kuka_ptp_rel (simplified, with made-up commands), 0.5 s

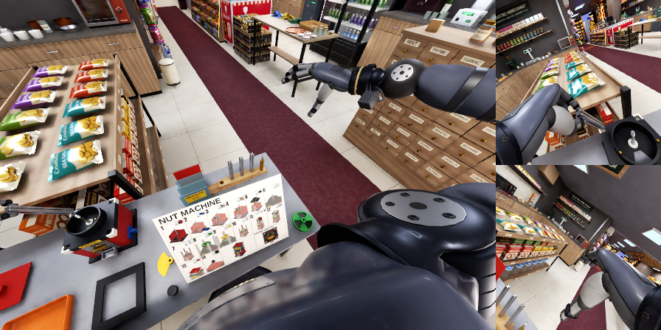R joints 52 114 -54 126 140 -14 -39, 459 -371 476, 52 24 -82, 75 34 57, 96, tips 15 -15 122, 21 108 123, 4 108 124, -13 109 121, -28 107 101. L joints 66 83 -80 87 118 -22 -13, 579 476 294, 28 -33 -90, -96 -3 -29, 2, tips 15 -36 124, 16 -59 125, 7 -45 63, -10 -43 56, -22 -42 51. Torso joints 792. Base. Head -27 52. Camera 117 -33 736, 55 -28 -79, -45 -89 0

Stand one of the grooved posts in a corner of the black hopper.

R: PTP_REL {A1 0.05, A2 0.03, A3 -0.04, A4 0.03, A5 0.02, A6 0.00, A7 -0.02}
L: PTP_REL {A1 -1.23, A2 -0.24, A3 0.00, A4 -0.33, A5 1.62, A6 1.03, A7 -1.88}
L: GRIP(0.0)
